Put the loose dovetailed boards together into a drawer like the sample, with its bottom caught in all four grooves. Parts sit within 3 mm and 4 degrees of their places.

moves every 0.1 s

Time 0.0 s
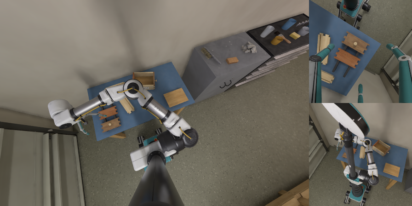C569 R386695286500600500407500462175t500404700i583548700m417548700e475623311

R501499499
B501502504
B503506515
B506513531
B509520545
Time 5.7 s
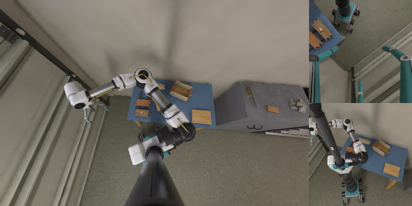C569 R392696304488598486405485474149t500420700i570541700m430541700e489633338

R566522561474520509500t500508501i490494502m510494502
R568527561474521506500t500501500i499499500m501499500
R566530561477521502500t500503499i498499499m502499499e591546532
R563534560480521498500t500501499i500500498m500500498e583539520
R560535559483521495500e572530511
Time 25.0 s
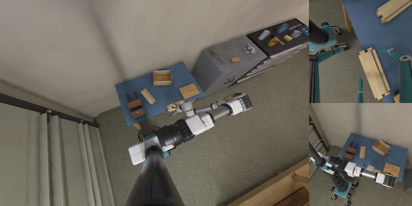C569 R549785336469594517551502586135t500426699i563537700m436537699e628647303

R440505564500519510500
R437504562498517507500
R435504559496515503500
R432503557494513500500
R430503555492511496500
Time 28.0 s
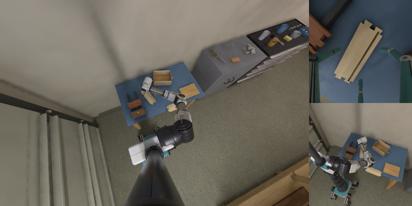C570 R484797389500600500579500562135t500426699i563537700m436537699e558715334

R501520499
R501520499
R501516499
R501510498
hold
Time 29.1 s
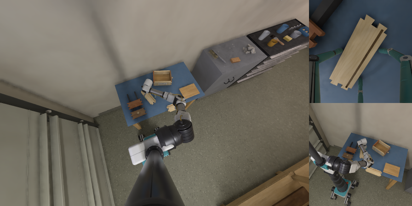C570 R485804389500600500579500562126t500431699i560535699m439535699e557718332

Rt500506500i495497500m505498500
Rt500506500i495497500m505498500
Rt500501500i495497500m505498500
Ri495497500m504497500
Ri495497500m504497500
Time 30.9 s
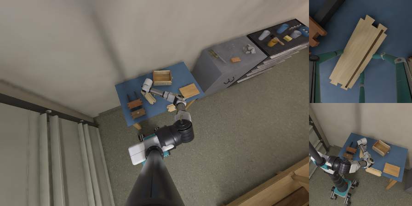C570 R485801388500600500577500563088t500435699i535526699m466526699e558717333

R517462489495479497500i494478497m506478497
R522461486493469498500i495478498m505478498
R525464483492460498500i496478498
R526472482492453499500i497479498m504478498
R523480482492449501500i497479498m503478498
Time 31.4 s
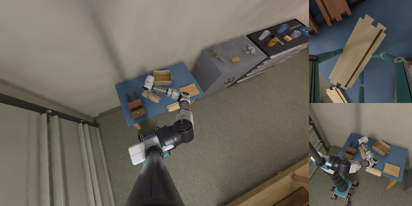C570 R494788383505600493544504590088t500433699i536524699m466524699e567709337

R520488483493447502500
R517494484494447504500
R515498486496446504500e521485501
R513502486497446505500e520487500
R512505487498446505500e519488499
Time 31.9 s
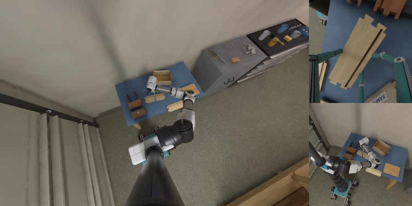C570 R501786377507599491471511595089t500433698i536524699m465524699e575703337

R511507488498447505500e518491498
R509509488499447505500e517492497
R508510489499446505500e517492497
R508512489500446505500e516493496
R507513489501446505500e516493495
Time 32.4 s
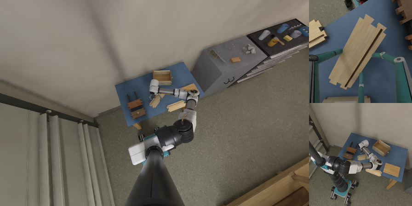C570 R505790373505600494413507549089t500433698i536524699m465524699e582699336

R507514489501448505500
R506515490502451504500
R504517491502458503500
R504520493502466502500
R502520495502476502500
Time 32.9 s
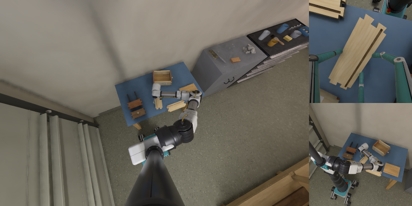C570 R507797370502600499401502487089t500433698i536524699m465524699e586699335

R501519496501486501500
R500516497
R500512498500497500500
R499507499
hold
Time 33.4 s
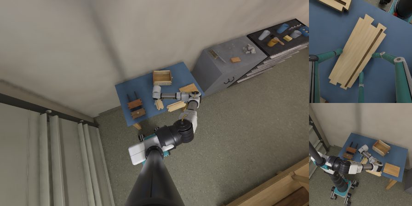C570 R508804370501600500403501474089t500433698i536524699m465523699e586701333

hold
hold
R500499499t500516500i497492499m503492499
Rt500501500i500501500m500501500
Rt500499500i501500500m499500500
Rt500499500i502500500m498500500
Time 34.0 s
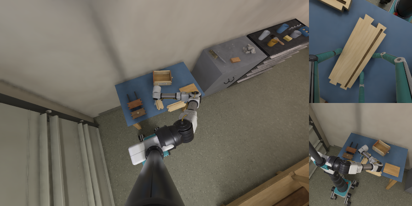C570 R508804370500600500403500474092t500431698i536526699m465525699e586701334

Rt500498500i503500500m497500500
Rt500498500i503500500m496500500
Rt500493500i514505500m486505500
Rt500490501i526511500m474511500
Rt500488501i524511500m475512500
Rt500494501i512506500m486506500
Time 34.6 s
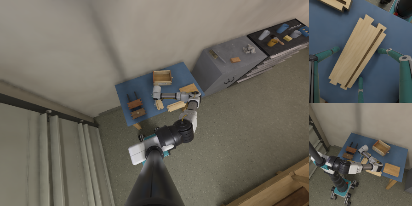C570 R508804370501600500403501474136t500418699i562536699m439536700e586701334

Rt500500501m497501500
Rt500504500
Rt500504500
Rt500504500
Rt500504500
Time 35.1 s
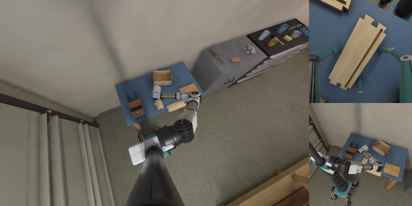C570 R508804370501600500403501474138t500422700i564537700m436537700e586701334

Rt500504500
Rt500503500
Rt500502500
R499497499
R499493499
R495487499500502500500
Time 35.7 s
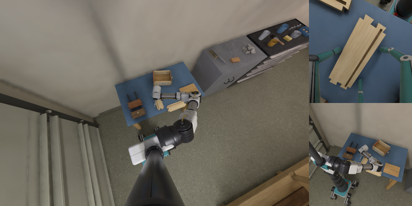C570 R508803370501600500403501474136t500426700i564537700m436537700e586701334

R489480500500505499500
R476473500500511498500
R460467501499518497500
R442465501498527496500e451505521
R427465502498535495500e433508523
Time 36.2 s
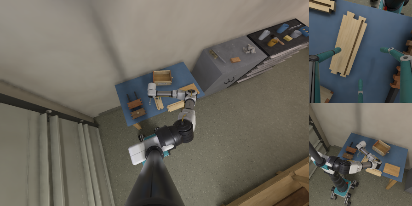C570 R494792371503600498400503496136t500426700i564537700m436537700e577701338

R416468499499541494500e420510520
R410471497500545494500e413510514
R409475493502548495500
R411481488503551497500
R417489483505551500500
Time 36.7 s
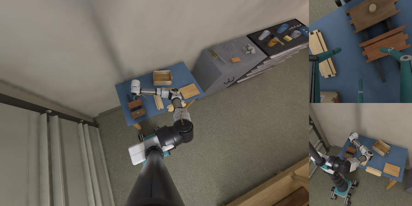C570 R460783369508600495419510557136t500426700i564537700m436537700e544705343

R426499479506549502500
R439508478506543504500
R453515480505535505500
R468517484504525505500
R482517489503515503500e492510490
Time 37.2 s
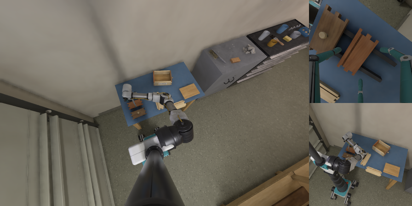C570 R439787362502600498458502591136t500426700i564537700m436537700e526713336

R492512494502507502500
R497507497
hold
hold
hold
R500503499
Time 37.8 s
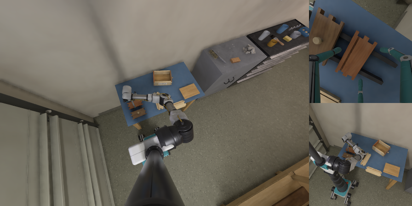C570 R437789361500600500461500592136t500426700i564537700m436537700e525714335

R500508499
R500516499
R499520499
R499520499
R499516499
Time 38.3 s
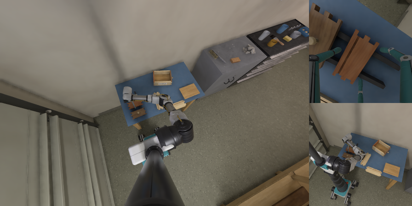C570 R437795361500600499461501592136t500426700i564537700m436537700e524715333

R500510499
hold
hold
hold
hold
Rt500505500i496497500m504498500
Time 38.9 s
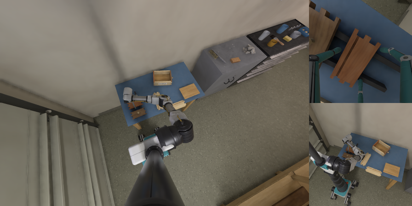C570 R437798361500600500461500592135t500426700i564537700m436537700e524716333

hold
Rt500505500i496497500m504498500
Rt500505500i496498500m504497500
Rt500505500i495498500m504497500
Rt500505500i495498500m504497500
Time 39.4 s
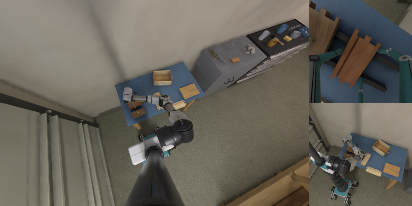C570 R437798361500600500461500592118t500435700i557533699m443533699e524716333

Rt500499500i496497500m505498500
Ri496497500m505498500
Ri496497500m505498500
Ri495497500m504497500
Ri495497500m504497500
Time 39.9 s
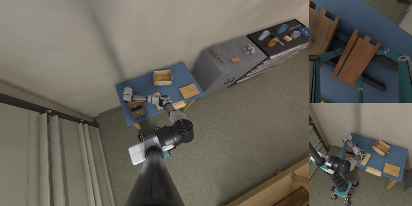C570 R437798361500600500461500592109t500433700i550529699m450529699e524716333

Ri495497500m504497500
Ri496497500m504497500
Ri496497500m504497500
Ri501500500m504497500
Ri501500500m504497500
Rm504497500
Rm504497500
Rm504497500
hold
Rt500501500m504497500
hold
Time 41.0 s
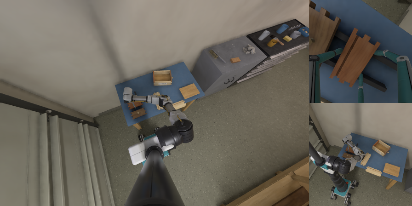C570 R437798361500600500461500592103t500432699i547527699m458526700e524716333

Rm504496500
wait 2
Rt500501500m504496500
Rt500507501i492496500m507494499
Rt500519500i478488497m520487496
Rt500531499i467481494m532480492
Rt500534498i473480494m530477492
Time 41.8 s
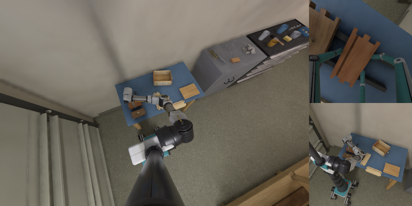C570 R437798361500600500461500592079t500434699i527524698m476525697e524716333

R499497499t500535498i485480496m518475494
R499494499t500532498i496479497m506474496
R501487499500501502500i499477497m502472496
R506479499500501506500i500477498m501472497
R513472500499501514500i501478498m500473497
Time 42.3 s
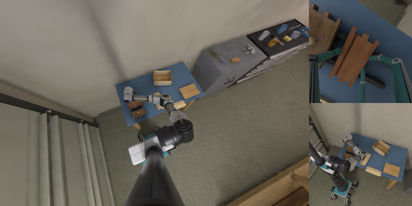C570 R438794361497600500462499592075t500430698i524520697m479521697e527716333

R523465502498501523500i503479498m498474496
R533461504497503532500t500535499i504479498m497473496e598507495
R543460506495505540500i506479498m496473496e618506482
R550461508494508546500e625502468
R555463510492511549500i507479498m495475497
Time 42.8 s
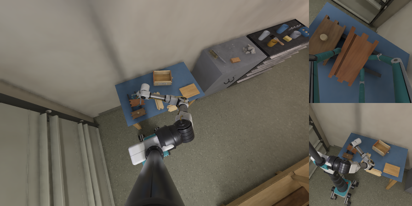C570 R449779363450586496472488595075t500428698i525519697m478519697e564719329

R557465512490515549500
R558467514489519548500
R559471518488524545500
R561476521487529542500
R562482524488535537500
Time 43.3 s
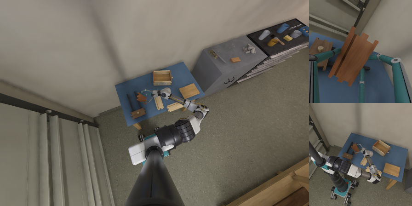C570 R468765370408539508507497600075t500428698i525518697m478519697e601714308

R562488525489540531500
R561495526492545524500
R558502527496548518500
R553508527501550512500e510506459
R547513528506551507500e495517469
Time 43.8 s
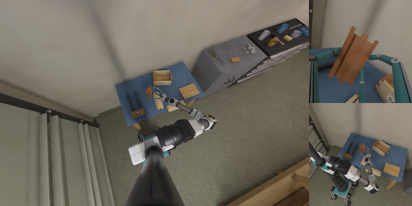C569 R493763386423514562563513576075t500428698i525518697m478519697e612715286

R541519527510549502500e475536467
R534525525512546498500e455553460
R527527520512539496500
R518525515511530495500
R510521510509520496500
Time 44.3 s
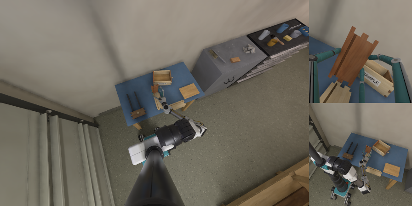C569 R510772398467503594594502533075t500428698i525518697m478519697e598732273

R503515506
R500509502503506499500
hold
hold
hold
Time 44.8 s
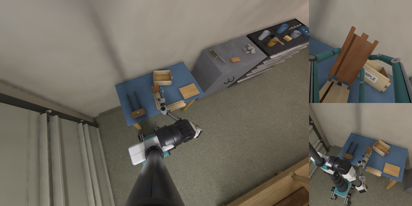C569 R511775399474500597597500526075t500428698i525518697m478519697e590738270

Rm496475497
hold
R499499499
R501501499
R502504500500500501500
R504506501
R504506501499501502500
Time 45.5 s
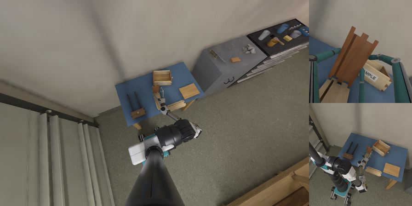C569 R512777400474500597597500526075t500428698i525518697m478519697e589738270

hold
hold
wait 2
R500499499
R500500499
R500501499
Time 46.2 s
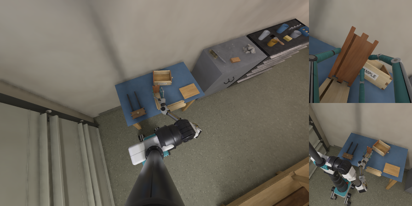C569 R513778400475501597597502525075t500428698i525518697m478519697e589738270

R499501499
R499501499
R499502499
R499503499
R499504498
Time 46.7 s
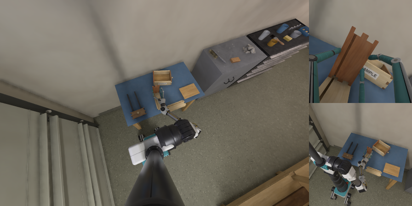C569 R512780400475501597597502525075t500428698i525518697m478519697e588738270

R500504498
R500505498
R500505499t499536500i507480499m497475497
R499504499
R499503499
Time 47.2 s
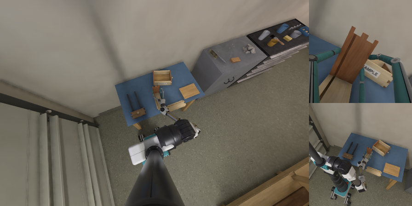C569 R512782400475501597597502525075t500428698i525518698m479519697e587739270

hold
hold
R500500499
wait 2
Rt499518501i501495499m500492499
Rt500501500i500501500m500501500
Rt500499500i501500500m499500500
Rt500498500i502500500m497500500
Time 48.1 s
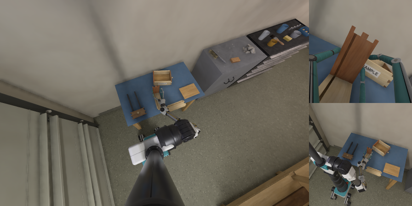C569 R513783400475501597597502525078t500425698i526520698m479520697e586739271

Rt500499500i503500500
Rt500498500i503500500m496500500
Rt500494501i513505501m485505501
Rt500490501i522510501m474509502
Rt500488501i529515501m469513502
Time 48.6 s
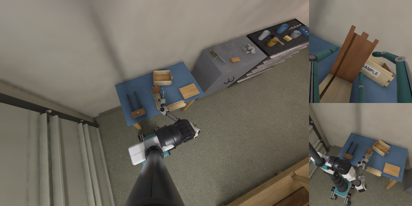C569 R513783400475501597597502525113t500415699i545527699m456528699e586739270

Rt500487501i526514501m472513501
Ri517509500m481509500
Rt500498500
Rt500503500
Rt500504500
Rt500504500i501500500
Rt500504500
